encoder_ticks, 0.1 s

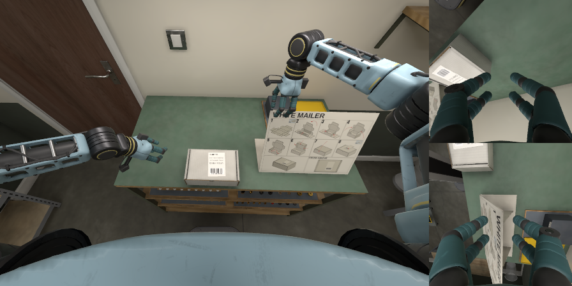R joints 89 37 -94 68 95 -92 31, 553 -250 1125, -14 0 -99, 99 -2 -14, 40, tips 18 -28 131, 19 28 131, -19 29 131, -19 -28 131. L joints 81 77 -112 127 54 -39 -63, 426 222 1034, 40 -30 -87, 60 80 0, 30, tips 19 23 131, 19 -23 131, -19 -23 131, -19 23 131. Torso joints 888. Base. Head 0 58. Camera 123 0 1573, 53 0 -85, 0 -100 0
3058,2473,980,2818,3129,1001,2404,40,18,-28,131,19,28,131,-19,29,131,-19,-28,131,2971,2930,772,3498,2661,1600,1333,30,19,23,131,19,-23,131,-19,-23,131,-19,23,131,888,0,0,2048,2049,2709

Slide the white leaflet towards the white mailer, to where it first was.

3085,2500,994,2866,3129,982,2427,59,18,-38,131,19,38,131,-19,38,131,-19,-38,131,2971,2930,772,3499,2660,1599,1334,31,18,24,131,19,-23,131,-19,-23,131,-19,23,131,888,0,0,2048,2050,2708
